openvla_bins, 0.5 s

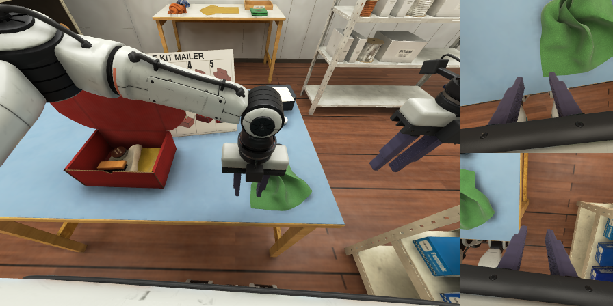R 379 28 405, 0 63 77, 99 8 -7, 35. L 49 103 455, 0 64 77, 100 4 -4, 46. Base. Head 3 50. Camera 492, 0 -64 -77

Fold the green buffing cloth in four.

128 128 128 128 128 128 69 151 148 143 127 131 128 92 128 128 128 128 128
